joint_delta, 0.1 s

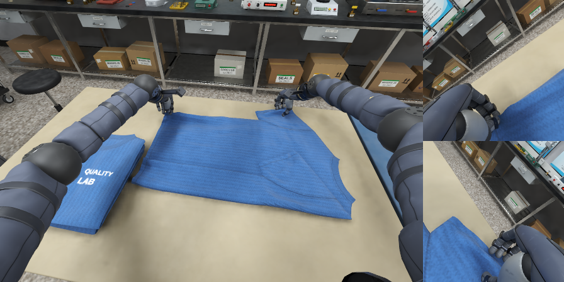R joints 80 40 -99 42 107 -36 -16, 735 -397 16, 3 1 -100, 98 19 3, 32, tips 15 25 123, 21 72 125, 4 73 124, -13 72 121, -27 73 109. L joints 69 13 -65 52 46 -57 27, 748 93 41, 1 -1 -100, -98 19 -2, 0, tips 17 -50 120, 20 -62 126, 4 -55 124, -12 -51 122, -28 -53 110. Torso joints 642. Base. Head -7 49. Camera 127 -9 551, 66 -8 -75, -12 -99 0

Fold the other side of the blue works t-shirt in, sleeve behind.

R501508497514495506508468t504537484i499479494m500488497r500498500l500497500 L500501500502500500501501t504473483i500527489m501510495r500499500l500500500 B500500500 E500500
